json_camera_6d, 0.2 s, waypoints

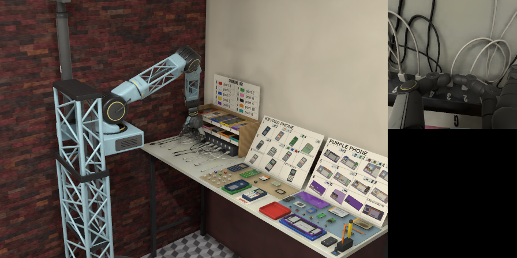R 21 70 2846, 13 89 43, -70 -23 68, 4, tips 0 -15 158, 30 125 157, 0 12 160, -30 124 157. Camera 1063, 1 -94 -34
{"arm": {"position": [0.021, 0.070, 2.846], "rotation": [-0.704, 0.390, -0.593, -0.698, -0.227, 0.679], "gripper": 0.004, "thumb": [0.000, -0.015, 0.158], "index": [0.030, 0.125, 0.157], "middle": [0.000, 0.012, 0.160], "ring": [-0.030, 0.124, 0.157]}}

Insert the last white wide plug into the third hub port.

{"arm": {"position": [0.026, 0.067, 2.851], "rotation": [-0.702, 0.394, -0.594, -0.700, -0.228, 0.677], "gripper": 0.003, "thumb": [0.000, -0.015, 0.157], "index": [0.030, 0.125, 0.157], "middle": [0.000, 0.012, 0.160], "ring": [-0.030, 0.125, 0.157]}}
